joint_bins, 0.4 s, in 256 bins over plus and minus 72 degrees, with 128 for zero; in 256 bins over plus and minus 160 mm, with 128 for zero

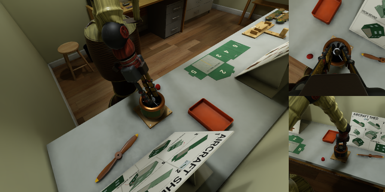R joints -1 15 34 100 46 24 -94, 601 97 112, 22 30 -93, 81 -59 0, 36. Torso joints 291. Base. Camera 965 9 567, -63 11 -77, 26 96 -7

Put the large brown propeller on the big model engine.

125 128 116 131 89 125 149 80 128 128 128 128
